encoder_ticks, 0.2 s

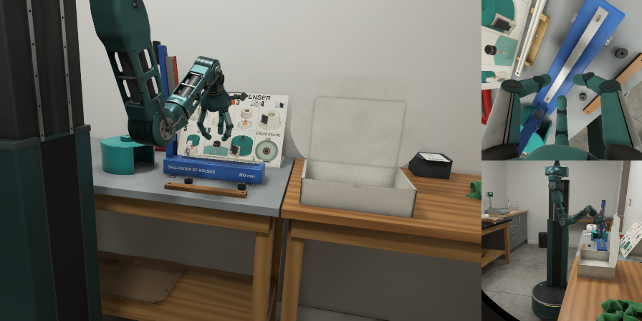R joints -75 12 116 12 -75 168, 169 448 152, 0 24 -97, -1 -97 -24, 42, tips 0 -29 153, 26 15 153, -25 14 153. Torso joints 757. Base. Camera 489 -660 373, -20 94 -26, 97 22 4
1197,2187,3364,2188,1194,3960,42,0,-29,153,26,15,153,-25,14,153,757,0,0,2048

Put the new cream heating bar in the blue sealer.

1167,2333,3129,2151,1195,3967,42,0,-29,153,26,15,152,-25,14,153,757,0,0,2048
